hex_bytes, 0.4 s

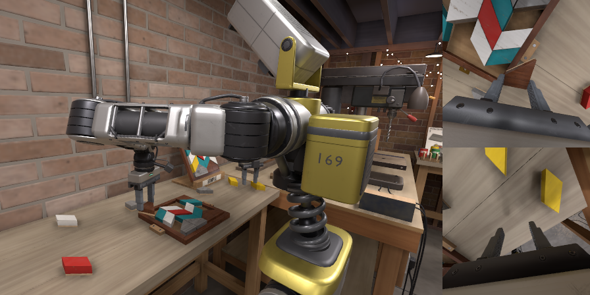R 151 369 1030, 0 100 0, 88 0 47, 53. L -245 357 732, 1 100 0, -31 0 -95, 49. Base. Camera 439, 1 20 98, 100 -4 0

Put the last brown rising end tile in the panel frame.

A00B9184E80A8089228587115968768047E8B8E9A6800800800
